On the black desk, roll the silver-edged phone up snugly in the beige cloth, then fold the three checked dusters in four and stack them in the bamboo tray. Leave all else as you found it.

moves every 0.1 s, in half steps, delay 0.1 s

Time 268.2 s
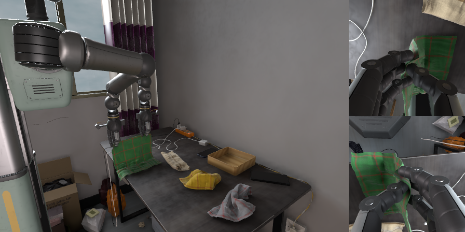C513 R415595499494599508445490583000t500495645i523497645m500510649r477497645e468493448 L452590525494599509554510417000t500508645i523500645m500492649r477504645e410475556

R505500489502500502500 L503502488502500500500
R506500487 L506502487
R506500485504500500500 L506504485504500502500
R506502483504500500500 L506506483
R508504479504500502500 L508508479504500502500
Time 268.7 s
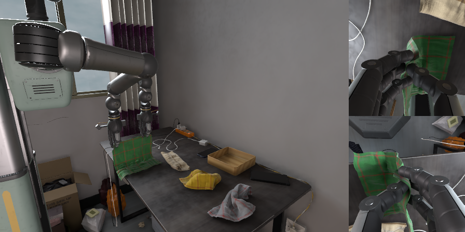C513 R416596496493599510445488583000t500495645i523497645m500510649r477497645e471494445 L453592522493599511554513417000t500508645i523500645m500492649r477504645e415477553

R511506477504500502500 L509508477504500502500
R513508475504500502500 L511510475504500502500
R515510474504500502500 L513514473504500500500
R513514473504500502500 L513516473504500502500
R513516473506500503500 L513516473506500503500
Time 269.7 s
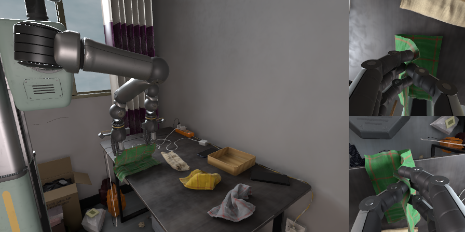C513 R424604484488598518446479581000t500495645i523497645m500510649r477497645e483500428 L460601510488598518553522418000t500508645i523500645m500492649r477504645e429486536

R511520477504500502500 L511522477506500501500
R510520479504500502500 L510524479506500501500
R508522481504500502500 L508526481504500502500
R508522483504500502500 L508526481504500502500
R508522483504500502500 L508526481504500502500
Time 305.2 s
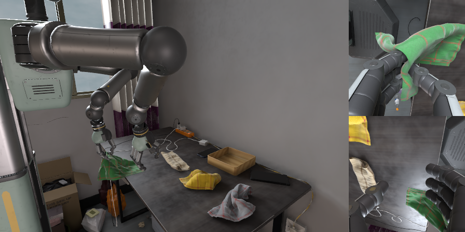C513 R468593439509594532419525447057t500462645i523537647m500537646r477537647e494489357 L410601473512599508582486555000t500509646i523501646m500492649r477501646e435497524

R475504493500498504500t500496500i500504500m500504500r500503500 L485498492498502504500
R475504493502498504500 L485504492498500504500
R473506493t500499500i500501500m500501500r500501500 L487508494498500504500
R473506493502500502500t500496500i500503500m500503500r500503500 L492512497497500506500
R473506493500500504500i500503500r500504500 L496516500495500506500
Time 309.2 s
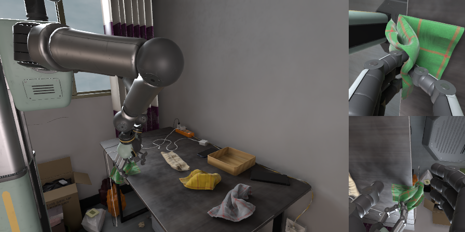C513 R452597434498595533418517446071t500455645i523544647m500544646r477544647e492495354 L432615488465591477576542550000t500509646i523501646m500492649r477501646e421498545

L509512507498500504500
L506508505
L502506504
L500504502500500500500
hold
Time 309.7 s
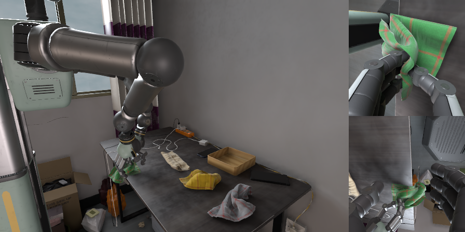C513 R452597434498595533418517446071t500455645i523544647m500544646r477544647e492495354 L434617489464590476575544550000t500509646i523501646m500492649r477501646e422500543

hold
L500500502
L502504504
L503508506
L505512507500502498500
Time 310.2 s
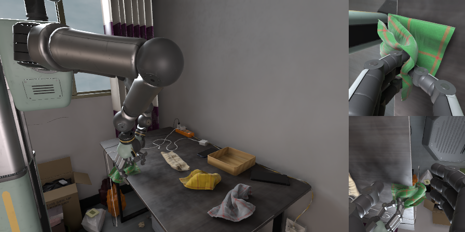C513 R452597434498595533418517446071t500455645i523544647m500544646r477544647e492495354 L435618490464590476575544550000t500509646i523501646m500492649r477501646e422500543

L503514506503502494500
L502514504505500493500
L500512502505500493500
L498508502503500494500
L498504502
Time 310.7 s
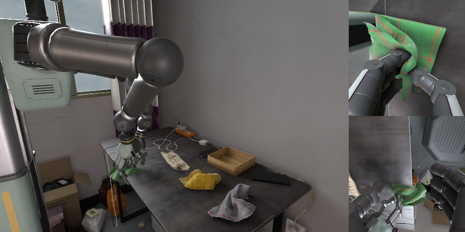C513 R452597434498595533418517446071t500455645i523544647m500544646r477544647e492495354 L436622491468592479577538551000t500509646i523501646m500492649r477501646e421502543

hold
hold
hold
L498502500502500498500t500494497i500497500m500506497r500498500
L498504500504500496500t500506499i500486502m500495499r500486502
L500502500505500494500t500519499i500477501m500485498r500476501
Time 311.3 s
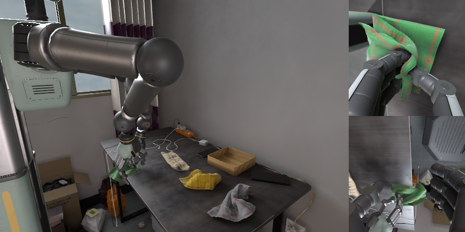C513 R452597434498595533418517446071t500455645i523544647m500544646r477544647e492495354 L436623491470593480578536551000t500509646i523498646m500491648r477498646e422502542

L502498502505500493500t500523499i500473500m500485498r500473500
L504496504505500493500i500480500m500482499r500480500
L504494504505500493500i500488500
L506492505505500491500r500495500
L504490504505500491500
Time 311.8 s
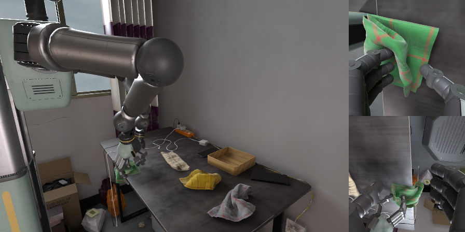C513 R452597434498595533418517446071t500455645i523544647m500544646r477544647e492495354 L437622492476596485580528553042t500531645i523471647m500471647r477471647e421500544

L504488504505500493500e493500507
L504484504505500493500e488498513
L504478504505500493500e486500515
L504472504505500493500
L500466502505500493500
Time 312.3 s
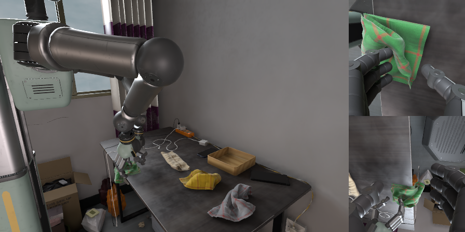C513 R452597434498595533418517446071t500455645i523544647m500544646r477544647e492495354 L439617493484598490582520554044t500532645i523471647m500470647r477470647e418499547

L498464500505500493500
L496460498505500493500
L494460497505500493500
L494474497
hold
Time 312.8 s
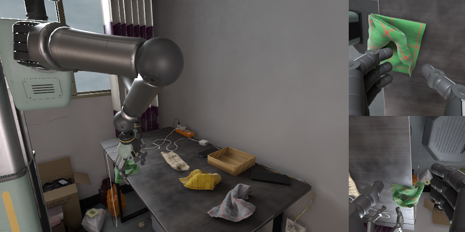C513 R452597434498595533418517446071t500455645i523544647m500544646r477544647e492495354 L439608493490599493583512555044t500532645i523471647m500470647r477470647e417493550

hold
hold
L493494505498500498500
L487486509497500494500
L478480514495498491500
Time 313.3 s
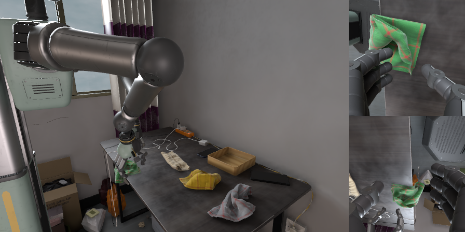C513 R452597434498595533418517446071t500455645i523544647m500544646r477544647e492495354 L438607494492599492583511554044t500532645i523471647m500470647r477470647e415492552

L472476519491498491500
L463474526489500487500
L454472529488498483500
L448478528484498482500
L446488528482498480500
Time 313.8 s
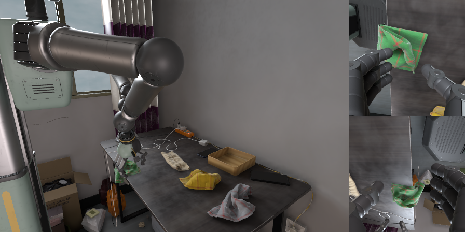C513 R452597434498595533418517446071t500455645i523544647m500544646r477544647e492495354 L428600500505598482583506555044t500532645i523471647m500470647r477470647e393489567

L443498528484500478500e346522549
L441504525482500478500e331530533
L441508524482500478500e333524515
L443510524482502478500
L443516520484502480500
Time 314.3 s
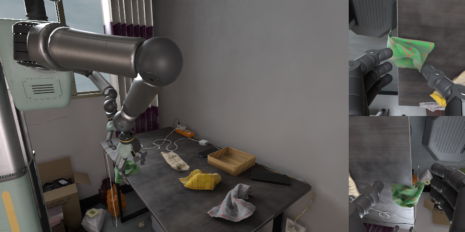C513 R452597434498595533418517446071t500455645i523544647m500544646r477544647e492495354 L413601506524591466584498554044t500532645i523471647m500470647r477470647e350494574

L446522518486500480500e393500484
L454520513488500483500
L460520512489500487500
L471516507491500489500
L481510504495500493500
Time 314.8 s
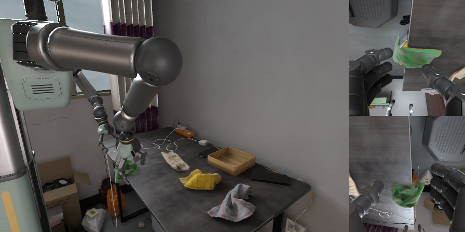C513 R452597434498595533418517446071t500455645i523544647m500544646r477544647e492495354 L401607510537582457583492555044t500532645i523471647m500470647r477470647e331493570

L490506501
hold
hold
L498498498
hold
hold
L500498498
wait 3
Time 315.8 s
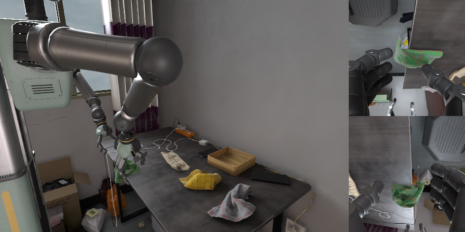C513 R452597434498595533418517446071t500455645i523544647m500544646r477544647e492495354 L400607510537582456583492555044t500532645i523471647m500470647r477470647e330493570

L495502493498498496500t500497500i500504500m500504500r500504500
L489508489495496491500t500498500i500501500m500501500r500501500
L483514488493494489500t500495499i500503499m500503499r500503499
L479518486491492487500t500498500i500502500m500502500r500502500
L476524481488490483500i500501500m500501500r500501500e493524493
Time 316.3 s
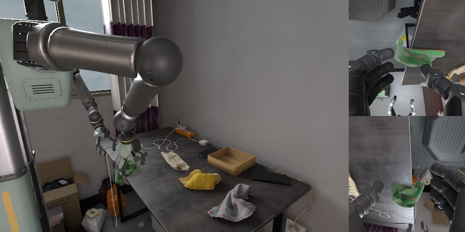C513 R452597434498595533418517446071t500455645i523544647m500544646r477544647e492495354 L398610507545577454580488559038t500528644i523473646m500473646r477473646e329495569

L472528479484486480500t500496499i500502500m500502500r500502500e497536492
L472532477482484478500t500498500i500501500m500502500e507546493
L478534477483484476500t500497500i500502500e512562487
L482536478483484474500t500500501i500501500m500501500e510574481
L488536481483484474500t500499500i500501500
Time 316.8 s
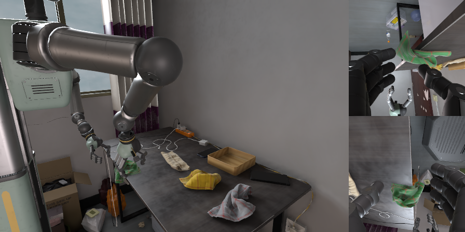C513 R452597434498595533418517446071t500455645i523544647m500544646r477544647e492495354 L392619502566557451568483572033t500526645i523475646m500475646r477475646e330509566

L496536485480484478500t500496499i500503500m500502500r500503500
L502534486478486479500t500498500r500502500
L504536486476486479500i500501500m500501500r500500501
L506536487476486479500t500496500i500502500m500502500r500501500
L510536487476486479500t500501500i500499500m500499500r500499500
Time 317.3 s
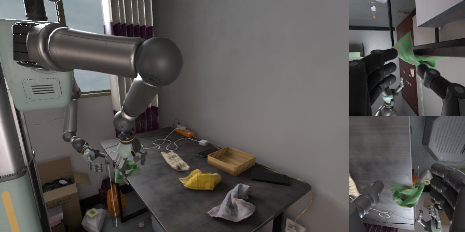C513 R452597434498595533418517446071t500455645i523544647m500544646r477544647e492495354 L393629498582531451554487583029t500524645i523478646m500476646r477476647e332533554

L511538489476488479500t500498500i500502500m500502500r500502500
L513536489478488479500t500501500i500500501
L513532491480488482500i500501500
L513528493481490486500i500499500e486568374
L511524495485492490500e493550386
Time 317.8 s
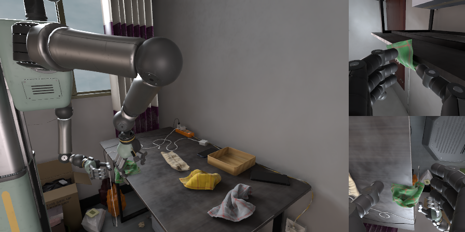C513 R452597434498595533418517446071t500455645i523544647m500544646r477544647e492495354 L397637495589506456545496589027t500523645i523478647m500478646r477478647e329556523

L508518499491492493500e504534414
L506514501493494495500
hold
Li500501500
hold
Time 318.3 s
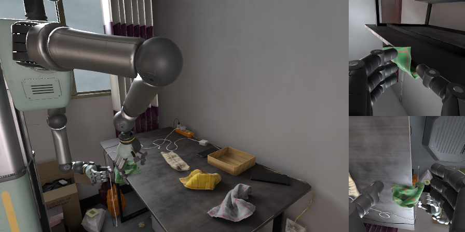C513 R452597434498595533418517446071t500455645i523544647m500544646r477544647e492495354 L398640495591500459541500591027t500524645i523478647m500478646r477478647e330561510

hold
hold
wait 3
L504500500
L510500499
L517500496
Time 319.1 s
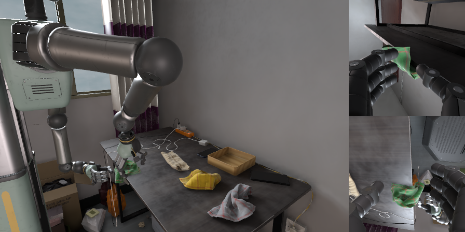C513 R452597434498595533418517446071t500455645i523544647m500544646r477544647e492495354 L399640495591500459541500591027t500524645i523478647m500478646r477478647e331561510

L521500492
L523500489
L526498485500498500500
L524498481
L520500480
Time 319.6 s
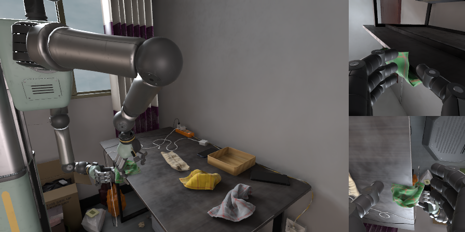C513 R452597434498595533418517446071t500455645i523544647m500544646r477544647e492495354 L406640493592500460540500592027t500524645i523478647m500478646r477478647e334562511

L518500480
L516498482
L510498485
L505498489
hold
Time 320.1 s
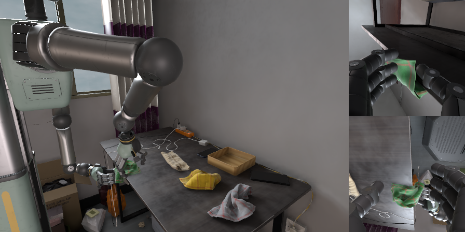C513 R452597434498595533418517446071t500455645i523544647m500544646r477544647e492495354 L410640488592500460540500592027t500524645i523478647m500478646r477478647e336562512

L500500496
L498500498
hold
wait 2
Lt500497500i500504500m500503500r500504500
Lt500496500i500505500m500504500r500505500
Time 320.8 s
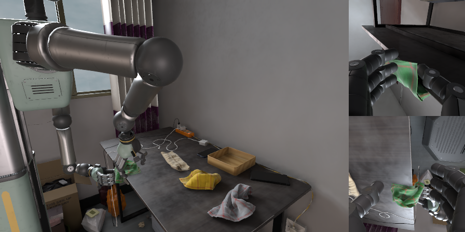C513 R452597434498595533418517446071t500455645i523544647m500544646r477544647e492495354 L410640487592500460540500592027t500523645i523479647m500479646r477478647e336562512

Li500505500m500504500r500505500
Lt500496500i500505500m500504500r500505500
Lt500496500i500505500m500504500r500505500
Lt500496500i500505500m500504500r500505500
Lt500496500i500505500m500504500r500505500
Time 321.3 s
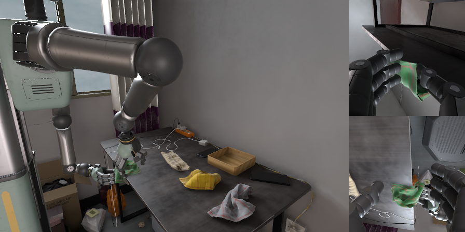C513 R452597434498595533418517446071t500455645i523544647m500544646r477544647e492495354 L410640487592500460540500592015t500518644i523486647m500485646r477486647e336562512

Lt500496500i500505500m500504500r500505500
Lt500496501i500505500m500504501r500505500
Lt500496501i500505500m500504501r500505500
Lt500496500i500506500m500505500r500506500
Lt500495500i500506500m500506500r500506500
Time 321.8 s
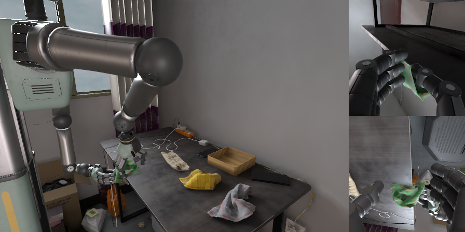C513 R452597434498595533418517446071t500455645i523544647m500544646r477544647e492495354 L410640487592500460540500592004t500513645i523493647m500490647r477493647e336562512

Lt500494500i500506500m500506500r500506500
Lm500506500r500505500
Lt500494499m500507499
Lt500493499
Lt500495498i500502499m500505498r500502499
Lt500492496i500503498m500507496r500503498
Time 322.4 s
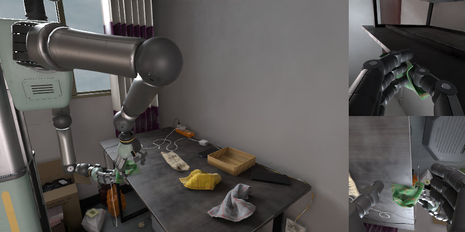C513 R452597434498595533418517446071t500455645i523544647m500544646r477544647e492495354 L410640487592500460540500592000t500509647i523499647m500493649r477499647e336562512

Lt500491495i500503498m500508496r500503498
Lt500491496
Lm500509497
Li500501500
hold
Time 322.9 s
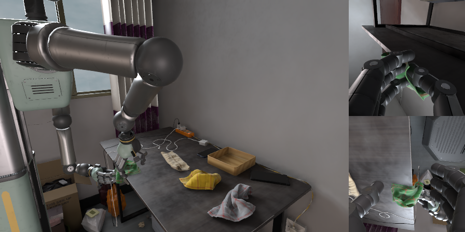C513 R452597434498595533418517446071t500455645i523544647m500544646r477544647e492495354 L410640487592500460540500592000t500508645i523502645m500492648r477502645e336562512

hold
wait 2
L496498500496500502500
L492496497491502505500
L487494494487502509500
L486492496483502512500
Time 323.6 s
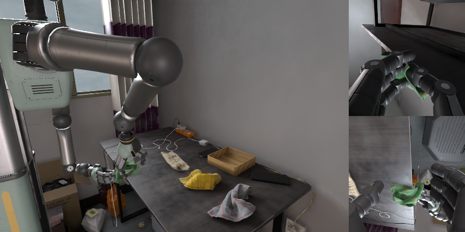C513 R452597434498595533418517446071t500455645i523544647m500544646r477544647e492495354 L409640487591501459541505591000t500508645i523503645m500492649r477502645e335561514

L485490494478504514500
L486488496476504517500
L488488499474504519500
L488486501474506519500
L488484499474506519500
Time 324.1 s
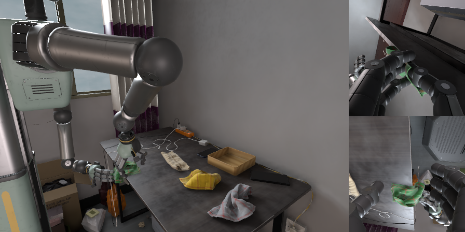C513 R452597434498595533418517446071t500455645i523544647m500544646r477544647e492495354 L406637486589505456541531586000t500508645i523503645m500492649r477502645e331556526

L490484501473506521500
L492484499475504521500
L494484499475504521500
L496484498477504522500
L496484498477502524500
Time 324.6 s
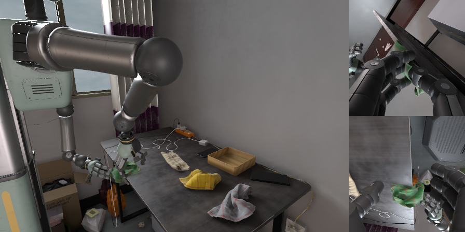C513 R452597434498595533418517446071t500455645i523544647m500544646r477544647e492495354 L404633486586511450535559573000t500507645i523503645m500492649r477502645e330548537

L494484495479502524500
L496484496479502524500
L496484496477502526500
L496484496477502526500
L498482496479502524500e507474529
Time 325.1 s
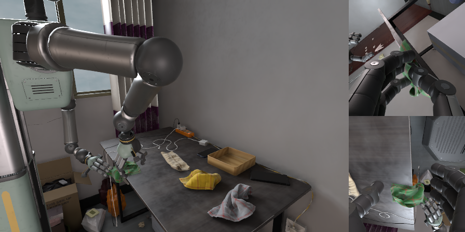C513 R452597434498595533418517446071t500455645i523544647m500544646r477544647e492495354 L403629485582520446519579558000t500507645i523503645m500492649r477502645e329540546

L498482496479502524500e507474527
L500484498479502524500e503476525
L500484496477500526500e503476523
L500482496479500526500
L500482496481500526500
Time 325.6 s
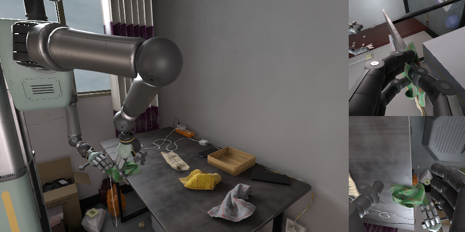C513 R452597434498595533418517446071t500455645i523544647m500544646r477544647e492495354 L403625484576527440499592540000t500507645i523503645m500492649r477502645e330533553

L500484496485498528500
L502482496487494529500
L504480496489494529500
L505480494488494531500
L507480495488494531500
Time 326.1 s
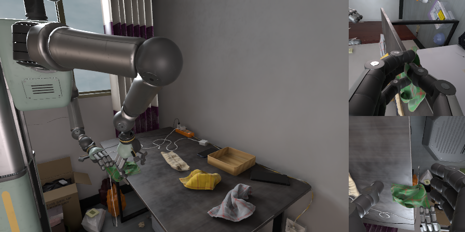C513 R452597434498595533418517446071t500455645i523544647m500544646r477544647e492495354 L404620483569538439472592526000t500507645i523503645m500492649r477502645e329525558

L507482495489494529500
L507480495486494531500
L509480495486494531500
L509482495488494531500
L509482495488496531500
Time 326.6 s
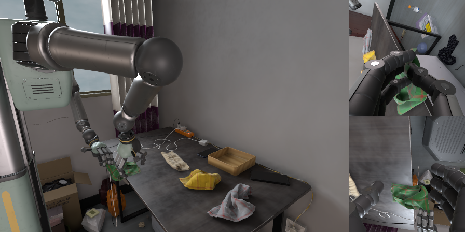C513 R452597434498595533418517446071t500455645i523544647m500544646r477544647e492495354 L406616482561550438445583513000t500507645i523503645m500492649r477502645e330519562

L511482495489496529500
L511484495489494529500
L511484493488494531500
L511486493488494531500
L513486493495494530500
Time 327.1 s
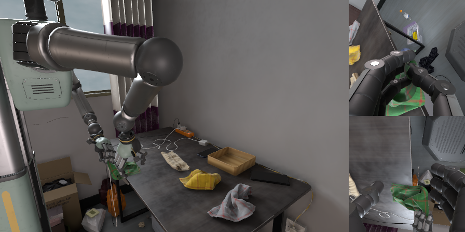C513 R452597434498595533418517446071t500455645i523544647m500544646r477544647e492495354 L409612481548558435424564501000t500507645i523503645m500492649r477502645e333516564

L515486494503496528500
L517484492511498527500
L519486490517500528500e545506509
L521486490519500528500
L523486493519500528500
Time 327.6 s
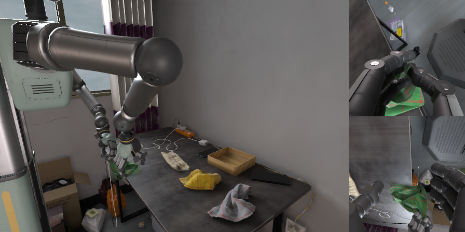C513 R452597434498595532418517446071t500455645i523544647m500544646r477544647e492495354 L413608479533574441409541502000t500507645i523503645m500492649r477502645e343518566

L525486491519498528500
L527488491519498526500
L529488493519498528500
L531492495519498528500
L531494493519498528500
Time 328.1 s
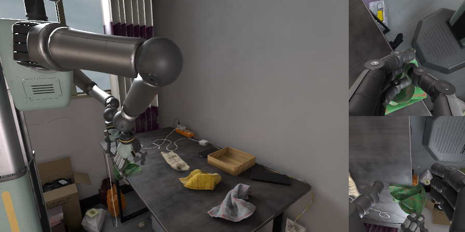C513 R452597434498595533418517446071t500455645i523544647m500544646r477544647e492495354 L420606478512589455401516505000t500507645i523503645m500491649r477502645e367523563

L531496495517496528500
L532502498515488526500
L534506498511482523500
L532512500510482521500e571490474
L534516504508482519500e569480476
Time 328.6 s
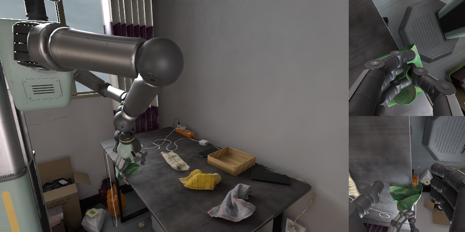C513 R452597434498595533418517446071t500455645i523544647m500544646r477544647e492495354 L429607478494594468400492495000t500507645i523503645m500491649r477502645e391524556

L530516503506484515500e555482478
L522512502507488511500e540488482
L516508502505492509500e532490485
L510506501503496506500e523490491
Le513494495
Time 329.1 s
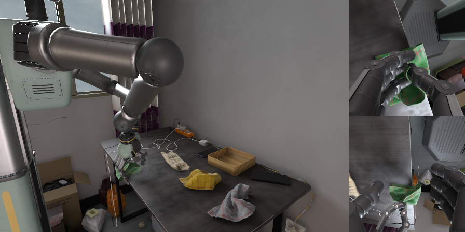C513 R452597434498595533418517446071t500455645i523544647m500544646r477544647e492495354 L436610479486595472403480483000t500506645i523503645m500491649r477502645e402521551

L500500500
hold
hold
L502502502500496502500
L504504502502494504500
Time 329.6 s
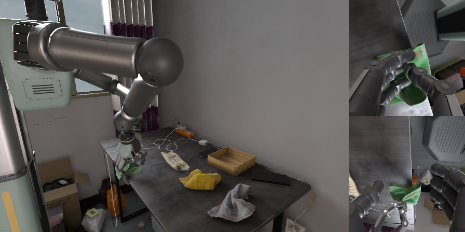C513 R452597434498595533418517446071t500455645i523544647m500544646r477544647e492495354 L437611479484595472404479481000t500506645i523503645m500491649r477502645e402521551

L508506503503492506500
L511508505505490511500
L513512506506488515500e535490478
L516516504506484515500e541484474
L517518506506484515500e535492472
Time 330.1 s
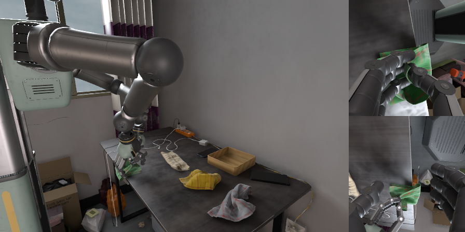C513 R452597434498595533418517446071t500455645i523544647m500544646r477544647e492495354 L441614480477594474409470470000t500506645i523503645m500491649r477502645e409519546

L513518506506486517500e532502467
L511520505504488517500e528504467
L511522505502490514500e528500469
L507518505501492510500e523498474
L506514503501494508500e519498478
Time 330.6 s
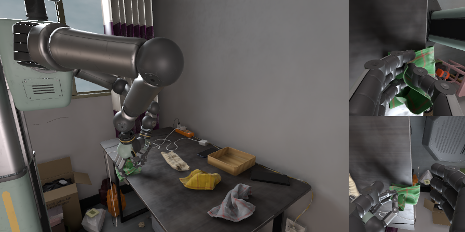C513 R452597434498595533418517446071t500455645i523544647m500544646r477544647e492495354 L444620482467591474418458460000t500506645i523503645m500491649r477502645e417520538

L504512502499496506500e514500481
L502508502500496504500
L500504502
hold
L496498500500500500500
